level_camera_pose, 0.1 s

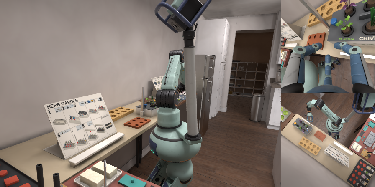R 194 365 1541, -82 56 -9, 49 78 38, 38, tips 0 -27 147, 23 14 147, -23 13 147. Base. Camera 517, 1 19 98, 100 -3 0
R548591635418556491549578538038t500500500i500500500m500500500 B500500500

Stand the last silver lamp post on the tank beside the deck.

R550592637421560490549572549038
